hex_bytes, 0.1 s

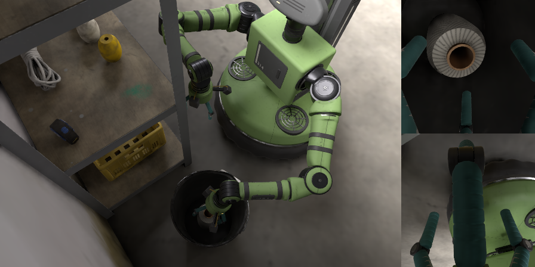R -8 1035 611, 0 100 0, -58 0 81, 102. L 16 1234 262, -31 95 -9, -91 -33 -26, 102. Camera 1406, -1 90 44, 100 1 0

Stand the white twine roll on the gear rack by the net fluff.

8008008008008008000017FE7C789D800800800003
